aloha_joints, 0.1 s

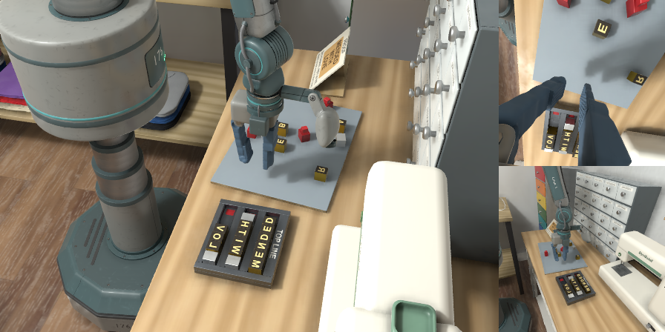R joints 34 49 113 -2 17 70, 433 -278 831, 0 -1 -100, 98 -22 0, 28. Torso joints 266. Camera 489 -1059 1581, -8 71 -70, 100 9 -2
[0.600, 0.860, 1.975, -0.032, 0.294, 1.224, 0.31, 0.266]

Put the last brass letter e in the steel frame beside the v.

[0.488, 0.860, 1.993, 0.006, 0.283, 1.322, 0.31, 0.266]
